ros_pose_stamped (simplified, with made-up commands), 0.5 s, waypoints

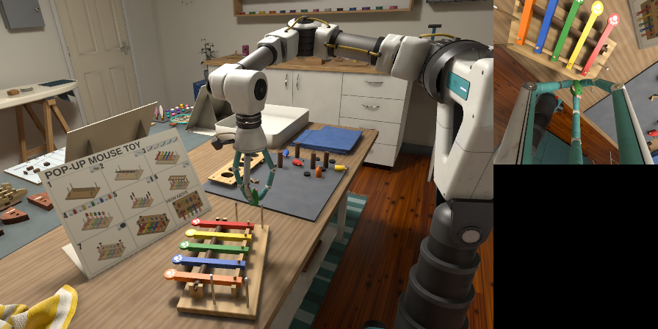R 485 -14 162, 0 -1 -100, 3 -100 1, 18, tips 0 -13 197, 12 8 199, -16 11 199. Base. Camera 313 690 612, 23 -87 -44, -97 -23 -4
pose: {position: {x: 0.4850, y: -0.0142, z: 0.1620}, orientation: {x: 1.000, y: 0.014, z: -0.002, w: 0.005}}
gripper: {position: 0.0181}
thumb: {thumb_x: 0.0000, thumb_y: -0.0127, thumb_z: 0.1970}
index: {index_x: 0.0119, index_y: 0.0079, index_z: 0.1987}
middle: {middle_x: -0.0162, middle_y: 0.0105, middle_z: 0.1990}
base: {forward: 0.0000, left: 0.0000, turn_left: 0.000}

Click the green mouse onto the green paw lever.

pose: {position: {x: 0.4958, y: 0.0686, z: 0.1021}, orientation: {x: 0.961, y: 0.275, z: 0.000, w: 0.003}}
gripper: {position: 0.0545}
thumb: {thumb_x: 0.0000, thumb_y: 0.0203, thumb_z: 0.1830}
index: {index_x: -0.0381, index_y: -0.0161, index_z: 0.1676}
middle: {middle_x: 0.0342, middle_y: -0.0203, middle_z: 0.1670}
base: {forward: 0.0000, left: -0.0001, turn_left: 0.000}
